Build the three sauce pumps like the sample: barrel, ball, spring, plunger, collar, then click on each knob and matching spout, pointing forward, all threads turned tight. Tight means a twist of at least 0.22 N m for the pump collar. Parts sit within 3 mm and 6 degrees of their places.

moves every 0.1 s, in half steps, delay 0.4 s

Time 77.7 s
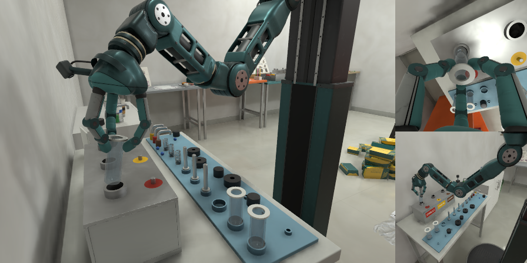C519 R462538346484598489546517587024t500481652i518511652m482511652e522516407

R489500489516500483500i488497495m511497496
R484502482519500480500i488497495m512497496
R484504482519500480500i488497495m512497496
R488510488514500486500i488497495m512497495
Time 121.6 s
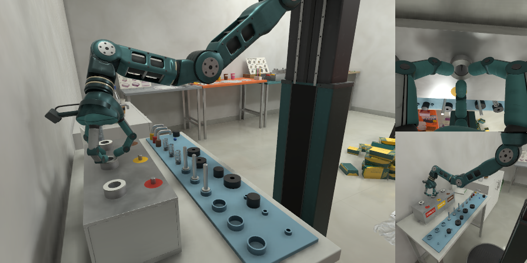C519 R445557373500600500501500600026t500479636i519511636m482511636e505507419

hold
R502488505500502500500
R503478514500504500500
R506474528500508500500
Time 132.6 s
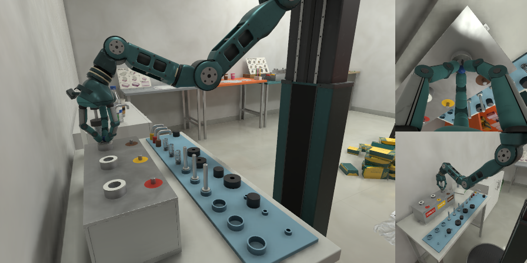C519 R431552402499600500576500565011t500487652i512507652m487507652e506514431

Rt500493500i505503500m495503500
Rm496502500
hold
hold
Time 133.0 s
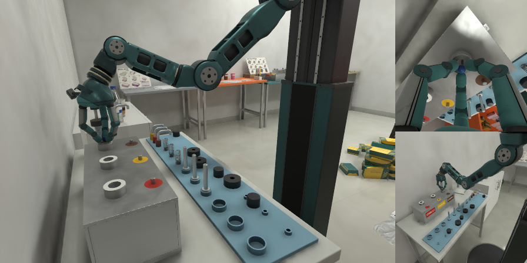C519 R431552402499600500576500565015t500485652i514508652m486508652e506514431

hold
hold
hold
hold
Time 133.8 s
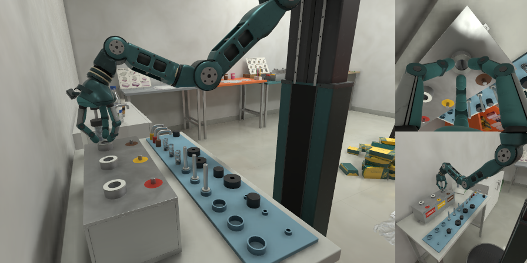C519 R431552402499600500576500565026t500479652i519511652m481511652e506514431

R540480549500490500500t500491500i508504500m492504500
R558492568501484498500t500494500
R570504581501482498500
R570510586501480498500
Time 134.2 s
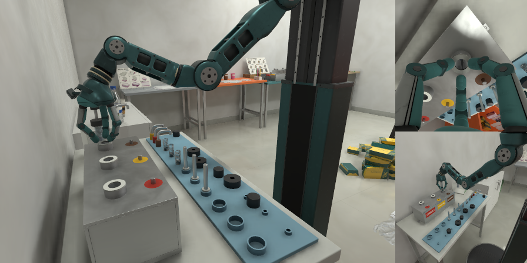C519 R432550403499600500575500566029t500477652i520511652m480511652e507515432

R572516586501480498500
R570518586501480498500
R569530583501480498500
R566542580501480498500
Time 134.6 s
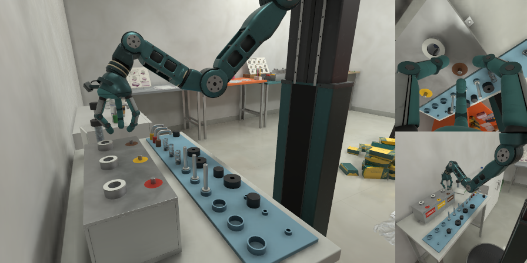C519 R444549417499600500568500573045t500469652i526515652m474515652e515524441

R563558572499480497500
R554564564501482498500
R543564553501484498500
R534556542500486500500
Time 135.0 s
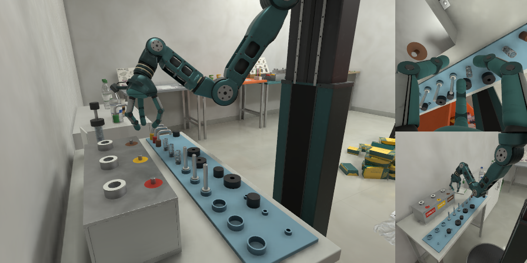C519 R459554435499600500557500582045t500469652i527515652m473515652e527532450

R526544530500490500500
R519530521501492498500
R510516513
hold
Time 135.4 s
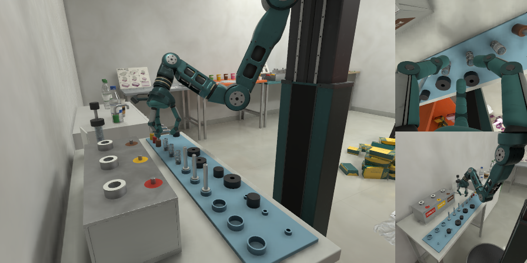C519 R469567447500600500546500589045t500469652i527515652m473515652e538537454

R500500500
hold
hold
hold
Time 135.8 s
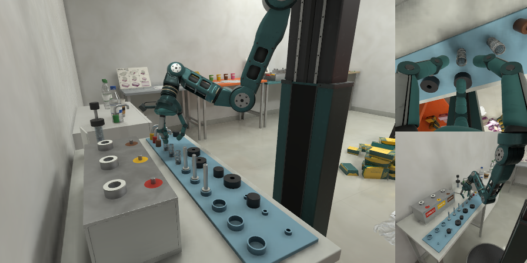C519 R473572451500600500542500591045t500469652i527515652m473515652e540538454

R500518500t500505500i496498500m503498500
R498534499
R499540497t500505500i496498500
R499530497t500505500i496498500m503498500
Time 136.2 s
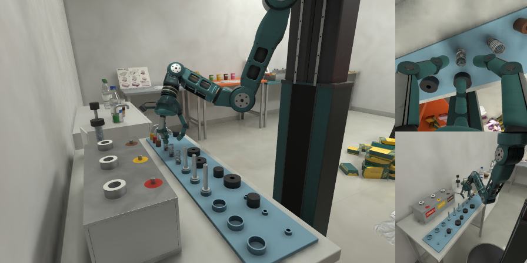C519 R473572451500600500542500591045t500469652i527515652m473515652e540538454

R500518500t500505500i496498500m503498500
Rt500505500i496498500m503498500
Rt500505500i496498500m503498500
Rt500505500i496498500m503498500
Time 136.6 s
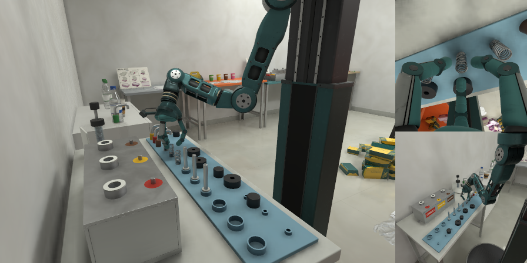C519 R472579451501600500542500591035t500476652i522513652m477513652e542538454

Rt500505500i496498500m503498500
Rt500505500i496498500m503498500
Rt500505500i496498500m503498500
Rt500499500i500500499m503498501
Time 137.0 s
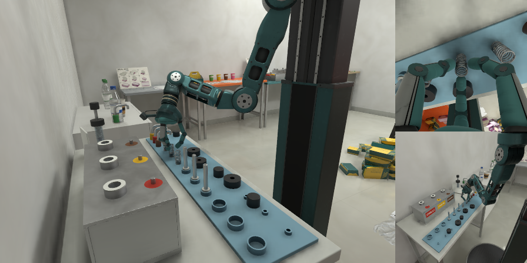C519 R472580451500600500542500591024t500482652i518510652m480511652e542538454

Rt500502499i498499499m501500500
Rt500506497i493496497m504497497
Rt500509497i490494496m507496496
Ri491495496
Rt500507497
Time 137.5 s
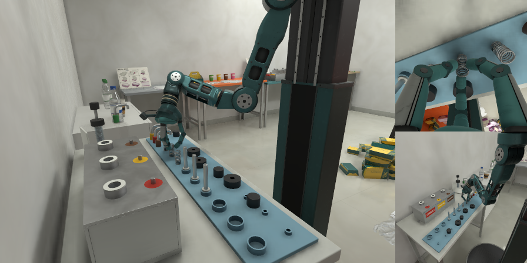C519 R472580451500600500542500591019t500484653i516509653m483510653e542538454

hold
hold
R500480500
R502456496
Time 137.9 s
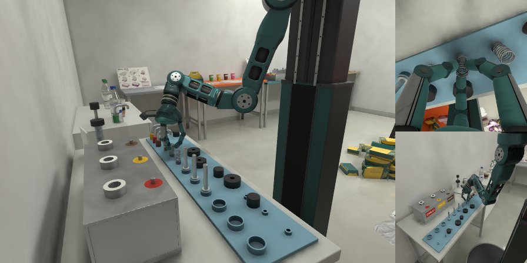C519 R472580451500600500542500591017t500486653i515509653m483510652e542538454

R497438481499500502500
R495432461497500503500
R492430436497500503500
R492432416497500503500
R489436402496500505500
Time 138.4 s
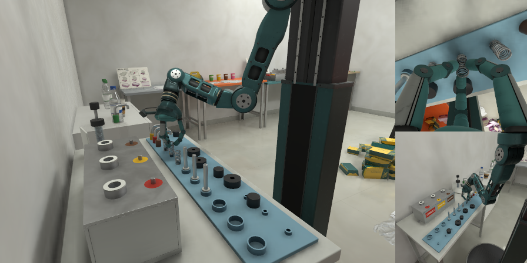C519 R472574450500600500542500591017t500486653i515509653m483510652e541538454

R490444398494500504500
R489450396494500504500
R488456393494500504500
R487460391496498505500
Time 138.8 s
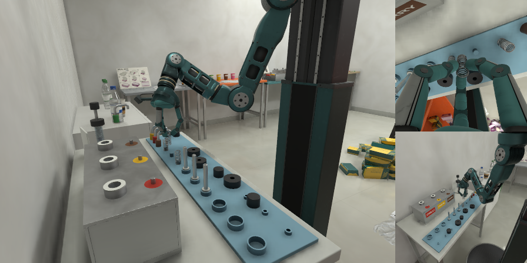C519 R471560436497600498542503591017t500486653i515509653m483510652e536536450

R487464391496500505500
R488466389494500504500
R490466390494500504500
R490468390494500504500
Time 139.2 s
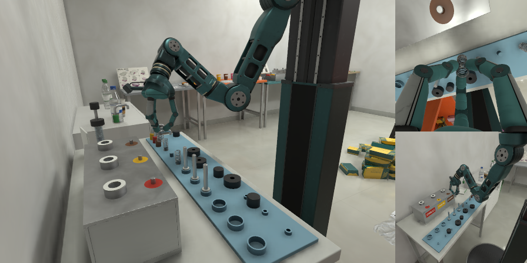C519 R468550414494600495541507591017t500486653i515509653m483510652e530533441

R488470389495500507500
R486480388495500507500i491495496m508496496
R487490386494500504500t500508496i490494495m509495495
R489500387494498504500i489494495m510495495
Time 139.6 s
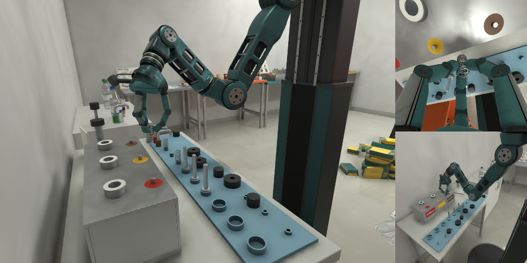C519 R466543391492599492541511591017t500486653i515509653m483510652e524528430

R489506391495498507500t500509495i488493494
R489510402496500505500
R491512418496500505500t500509496
R493508439m510495495
